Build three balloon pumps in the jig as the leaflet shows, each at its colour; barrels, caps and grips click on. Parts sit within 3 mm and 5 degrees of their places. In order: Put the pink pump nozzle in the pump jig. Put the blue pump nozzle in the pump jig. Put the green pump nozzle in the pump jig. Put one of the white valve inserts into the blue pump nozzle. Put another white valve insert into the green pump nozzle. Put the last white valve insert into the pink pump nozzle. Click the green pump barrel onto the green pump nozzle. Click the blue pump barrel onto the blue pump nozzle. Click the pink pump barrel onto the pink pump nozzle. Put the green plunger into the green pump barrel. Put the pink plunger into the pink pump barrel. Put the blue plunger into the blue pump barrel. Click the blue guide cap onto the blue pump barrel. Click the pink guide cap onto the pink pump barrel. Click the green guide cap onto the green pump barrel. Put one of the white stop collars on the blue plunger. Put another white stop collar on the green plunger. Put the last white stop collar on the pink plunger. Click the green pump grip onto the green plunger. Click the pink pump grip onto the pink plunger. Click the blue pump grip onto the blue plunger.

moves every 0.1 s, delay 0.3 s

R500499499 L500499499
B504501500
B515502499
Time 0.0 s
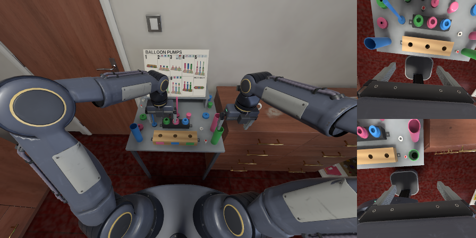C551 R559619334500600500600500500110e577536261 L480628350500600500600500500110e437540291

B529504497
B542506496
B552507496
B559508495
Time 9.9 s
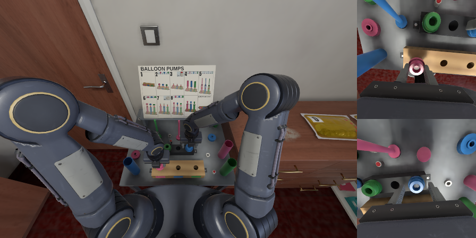C551 R515672337500600500600500500063e549549307 L475665308500600500600500500038e443538288

L500505499
hold
R500500499
hold
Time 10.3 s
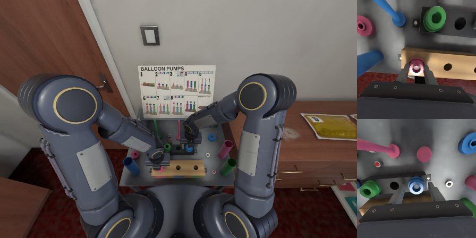C551 R515673337500600500600500500063e548549308 L475672308500600500600500500038e449540294

R500500499500499500460 L500500499500500500515
R500499499500499500460
R500499499500500500460
hold
hold
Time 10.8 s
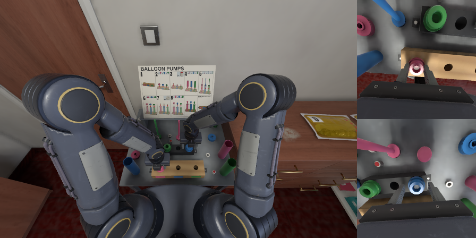C551 R515673337500600500600500501063e548550308 L475672308500600500600500500038e449540294

R500499500500500500460
R500499500500500500461
R500500499
R500499499 L500499499
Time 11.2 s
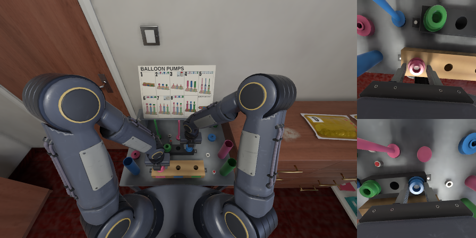C551 R515673337500600500600500500039e548549308 L475672308500600500600500500053e450541294

R500492499 L500494499
R500483499 L498487500
R500469499 L492480505502500500500
R500458499 L483476510503500500500
R498456496 L472481517503500500500
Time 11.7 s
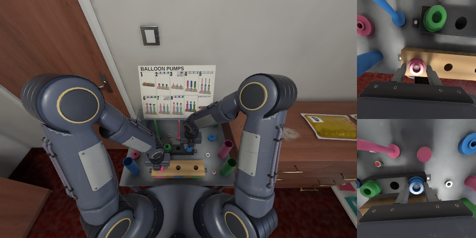C551 R515672337500600500600500500038e549549307 L475671308500600500600500500053e449540293

R496466491 L464490522504500500500
R490482481 L458495526505500500500
R483497469 L456496527506500501500
R477507459 L456496527506500501500
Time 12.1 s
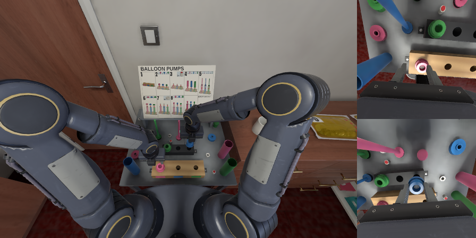C551 R515655337500600500600500500038e556542296 L466662314500600504600500500053e434537284

R474509453 L456496527506500501500
R476509455 L459495525505500500500
R479508461 L464496522504500500500
R486508473 L473497517504500501500
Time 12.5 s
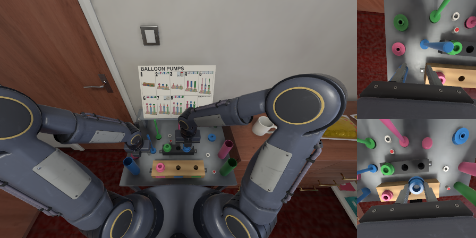C551 R508653325500600500600500500038e553540292 L450661324500599510600500500053e428538281

R493507486 L484498510
R498504495 L494498504
R500501498
hold
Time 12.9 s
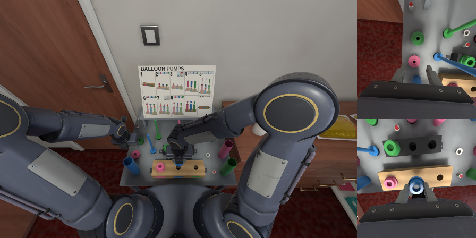C551 R499658310500600500600500500038e545538290 L435660334500599517600500499053e423539280

L500499499
hold
hold
hold
hold
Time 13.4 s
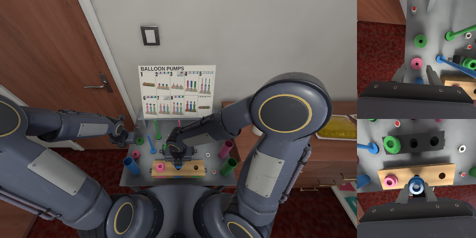C551 R499658309500600500600500500038e544539290 L434660335500599517600500499053e422539279

L501499499
L502499499
L503499499
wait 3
R501505498
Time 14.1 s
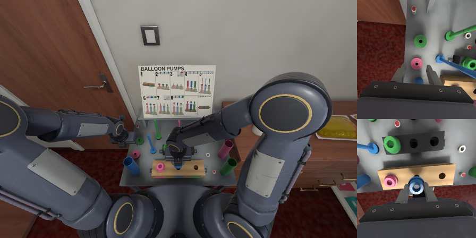C551 R499658309500600500600500500038e544539290 L434660335500598517600500500053e422539279

R502511497
R501518498
R501522499
R501521499
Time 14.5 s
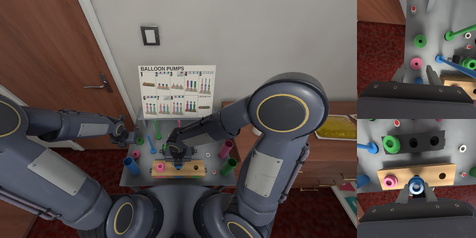C551 R499660309500600500600500500038e543539290 L434660335500599517600500500053e422539280

R501516499
R500512499
R500510499
R501506499
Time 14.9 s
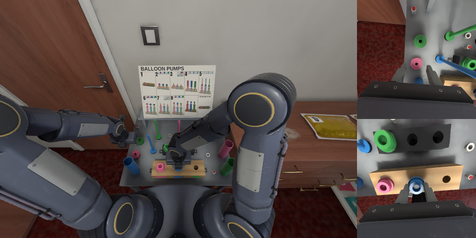C551 R499668308500600500600500500038e537542295 L434660335500599517600500500053e423539279

hold
R501500499
hold
R501500499500500500524
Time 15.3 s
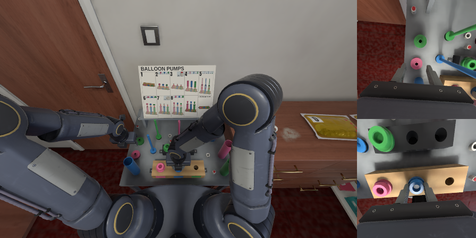C551 R499672308500600500600500500038e533544297 L434660335500598517600500500053e423539279

hold
hold
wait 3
R500498500
R500494500
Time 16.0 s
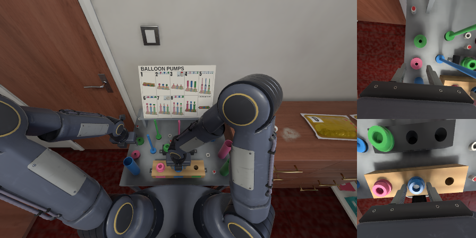C551 R499672308500600500600500500059e533544297 L434660335500599517600500500053e422539279

R500488501
R496481507
R490478516
R484485527e506505510
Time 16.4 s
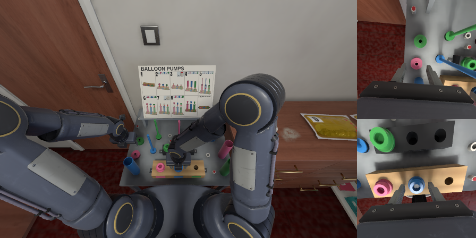C551 R499670309500600500600500500062e534543296 L434660335500599517600500500053e422539279

R480495535e496512519
R477501540e488516523
R476502541e486518523
R479501537
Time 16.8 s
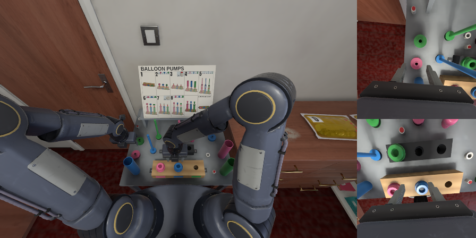C551 R494663317500600500600500500062e538542297 L434659335500598517600500500053e422539280

R484501528
R490503518
R495504508
R499503503
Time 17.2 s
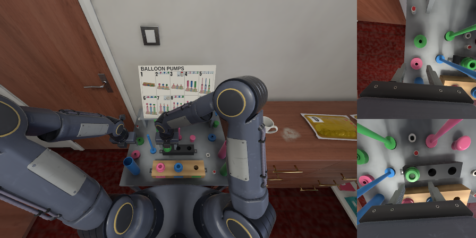C551 R484664335500600499600500500062e533551307 L434659335500598517600500500053e422539279

R500501500
hold
hold
hold
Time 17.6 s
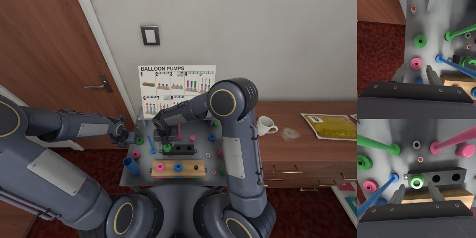C551 R483666337500600500600500500062e531553309 L434659335500598517600500500053e422539279

R501506499501501500500
R502513500
R502516500
R501514500
R501509499
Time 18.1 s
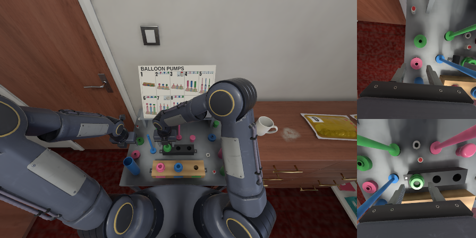C551 R483669337500600501600500500062e530554309 L434659335500598517600500500053e422539279

hold
hold
hold
R500499499500500500460 L500500499500500500489
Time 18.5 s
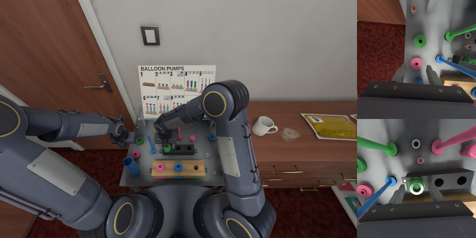C551 R483673338500600500600500499062e528556311 L434659335500599517600500500053e423539279

R500499499500500500460
R500499499500500501460 L501499499
R501500499
R501500499500500500460
R501500499500500500490
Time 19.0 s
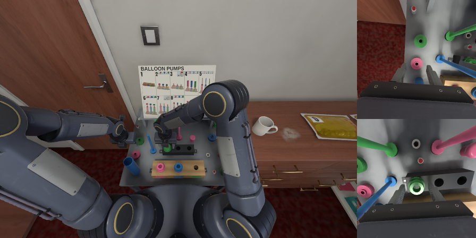C551 R483673338500600500600500499047e528556311 L434660335500599517600500500045e422539279

R501496499500500500490 L501496499
R501490499500500500490 L501489499
R500479499 L501477500
R500466499 L500464499
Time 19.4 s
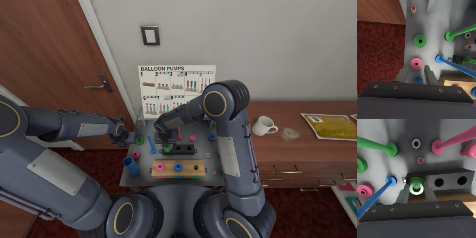C551 R483673338500600500600500499038e528556311 L434659335500599517600500500042e422539279

R501459499 L504455500
R503459498 L511452502
R508469494 L524461508500500500500
R517484488 L538478513
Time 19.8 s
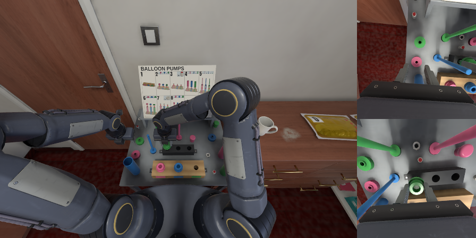C551 R483660338500600501600500499038e533550306 L434646335500598517600500500042e421537267

R528496481 L548493516
R537502475 L553499517
R542505471 L553502517
R543506469 L552505517
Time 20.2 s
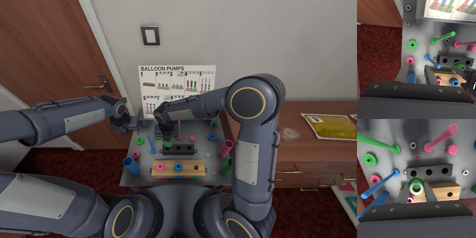C551 R489652333500600500600500499038e541544300 L448635340500599517600500500042e423536268

R544506468 L551511517
R543506469 L548518515
R541506470 L543528514e528512540
R535505474 L535538511
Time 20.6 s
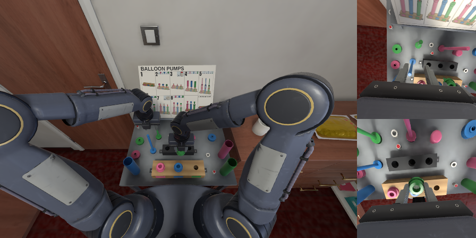C551 R507654321499600501600501499038e552539291 L470638347499599517600501500042e432538283

R525505482 L525546508
R514505489499499500500 L516551505501500499500
R506504494 L508552503
R502502498 L502550500
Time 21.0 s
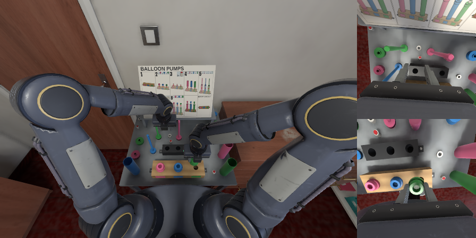C551 R520657311499600501600501499038e559537284 L484650352499599517600501500042e441542296

L500542499
L499528499
L499515499
R499499499 L499505499
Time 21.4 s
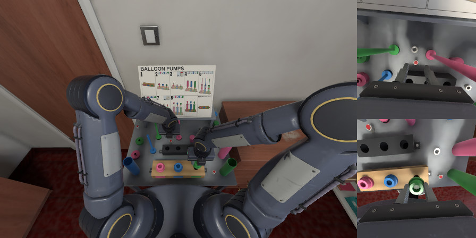C551 R523658309499600500600501500038e561537282 L487671353500599517600500500042e453550308

hold
hold
hold
hold
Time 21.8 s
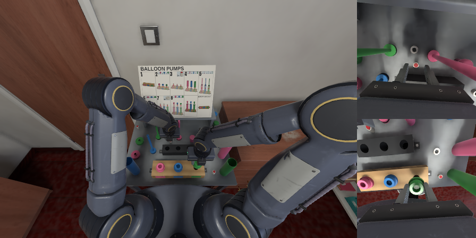C551 R523658309499600500600501500038e561537283 L487677353500598518600500500042e457554312

hold
hold
L499499499
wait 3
R500505498 L499507499
R500511498 L499513499
R500518499 L499516500
R499522499 L499514500
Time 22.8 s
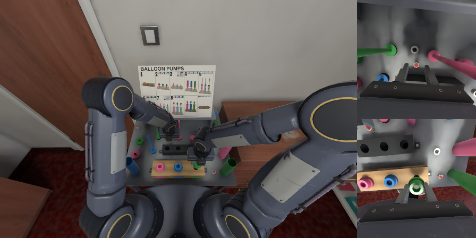C551 R523658309499600500600501500038e561537283 L487677353500598518600500500042e457554312

R500521499e484508521 L500509499
R500516499501500500500e488507516
R500512499 L500499499
R500509499
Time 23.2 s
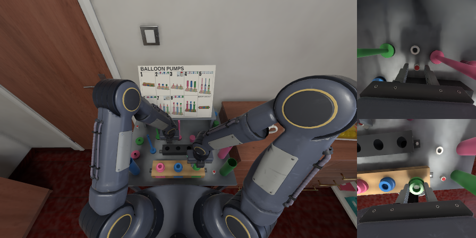C551 R523667309499600499600501500038e556539289 L487684353500598517600500500042e460557315

R500505499
R500502499
hold
hold
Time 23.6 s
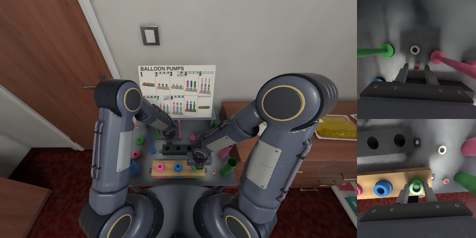C551 R523672309499600500600501500038e551541295 L487684353500598518600500500042e461557315

R500500499500500500515 L500499499500500500460
L500499499500500500460
L500499499500500500460
hold
L500500500500500500462
hold
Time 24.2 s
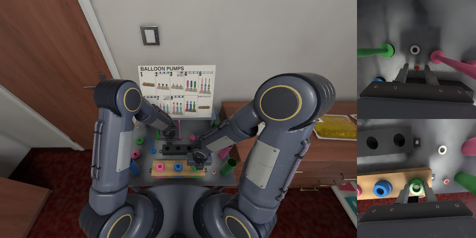C551 R523672309500600500600500500038e550541295 L487684353500598517600500500042e461557315

hold
L499500499
R499496499
R499490499
R501485499499497500500 L500496499
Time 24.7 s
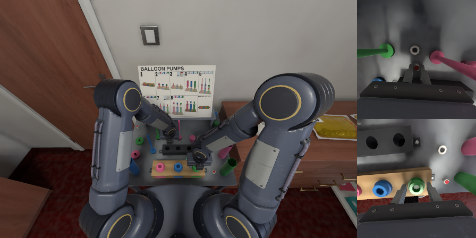C551 R523672309500600500600500500053e550541295 L487684353500598517600500500016e460557316

R503484499499492499500 L500489499
R507487498498488499500 L501477496
R512491497498484498500 L502463491
R516495496497482498500 L505458481
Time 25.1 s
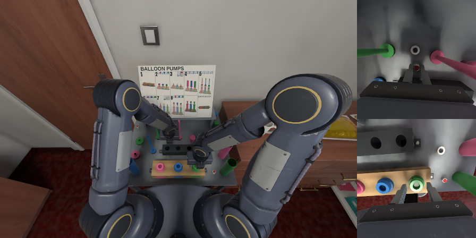C551 R523668309500600499600500503053e554540292 L487683353500598517600500500016e460557315

R519497496497482498500 L509461469
R522499496497482498500 L512470457e494477468
R524501496498481498500 L514482449e501482471
R524503496498481498500 L515492445
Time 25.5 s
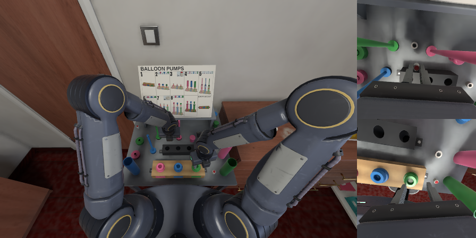C551 R529664308503600496596499529053e563539288 L489667346500598518600500500016e454546303

R523504497497481498500 L515498444
R520506497497482498500 L514499448
R518508497498482498500 L512500455
R516510497498482498500 L509501465
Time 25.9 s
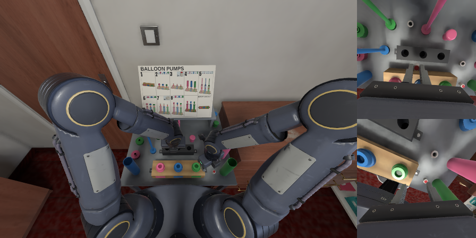C551 R539665306507600493584498555053e568540288 L495662324500598518600500500016e456539291

R513512498497481498500 L505503479
R509515499497482498500 L502504490
R506515499498484498500
R503514499499488499500
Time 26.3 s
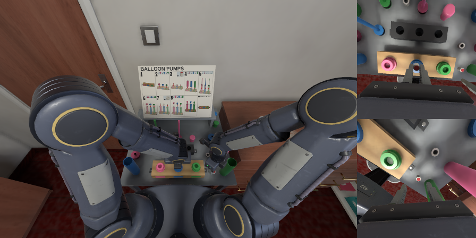C551 R546670306511599491566499575053e569542292 L498662310500598518600500500016e461537284

R501513498499492499500
R500508499500496499500
R499503499
hold
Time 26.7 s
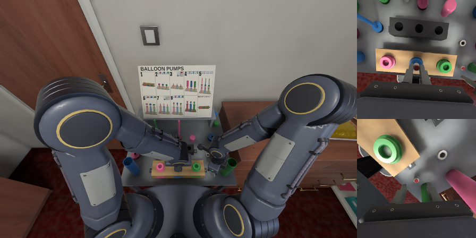C551 R548676305515599491551500586053e566546300 L499663309500598517600500500016e462537284

hold
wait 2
R500507500 L500503498
R500514500 L499507498
R500516500499500500500 L499509499
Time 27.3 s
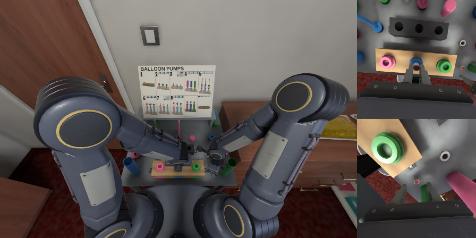C551 R548677305515598492550500587053e565546301 L499663309500598517600500500016e462537284

R500513499 L499509499
R499508499 L500508498
L500507499
hold
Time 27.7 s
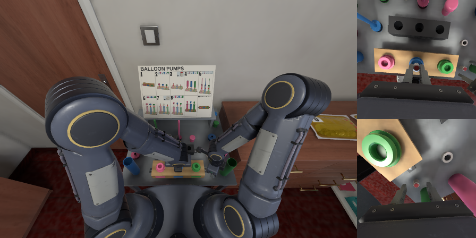C551 R548682306515598491550500587053e562549306 L499665309500598517600500500016e465538285

L499501499
hold
hold
L500500499
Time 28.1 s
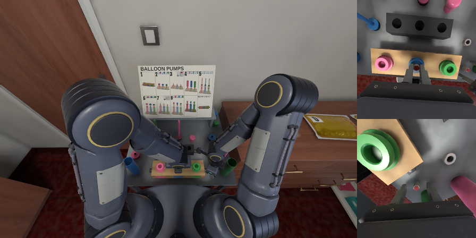C551 R548684306515598491550500587053e560551309 L499668309500598517600500500016e469539286

R500500499500500500460 L500500499500500500526
R500500499500500500460
R500499499500500500460
hold
R499499499500500500460
R499500499500500500470
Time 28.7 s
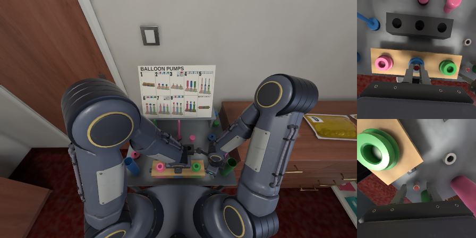C551 R548684305515598491550501587052e560551309 L499668309500598517600500500016e469539286

hold
hold
L500498499
L500493499
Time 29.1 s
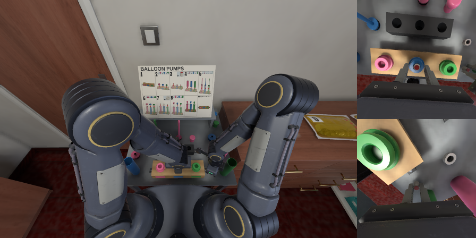C551 R548684305515598491550501587016e561551309 L499669309500598517600500500042e469539286

R500499500 L499484500
R500494500501500500500 L498470501500499500500
R499486500 L496458503499498500500
R495474499 L491451507498496499500
R490464500 L485451513497494498500
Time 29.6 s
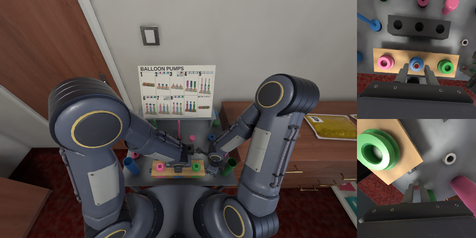C551 R548683306515598491550500587016e561550307 L498662309500598517600500500042e461537283

R480461502 L478458521496492498500
R470462503 L471465528495489497500
R462469504 L466477533494487497500
R457475505 L463485536493485496500
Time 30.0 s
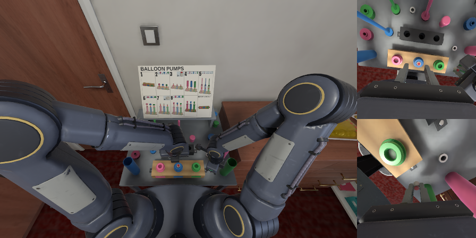C551 R545672306515599492550500587016e566545298 L494644313501599514600498507042e445534278

R460487504 L462494537493484496500
R468498503 L462498537493484496500
R481507502 L462500538493484497500
R492511500 L463500537493485497500
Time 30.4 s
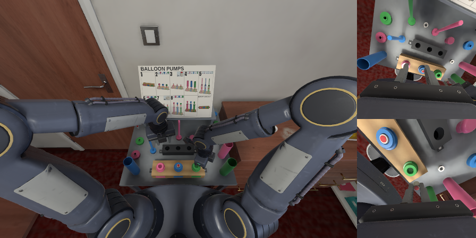C551 R529660308515598492550500587016e565540291 L480635328505600505596494526042e433535275

R499508499 L463500538494485496500
L462500538494484496500
L462500538493484496500
L463500538493484496500
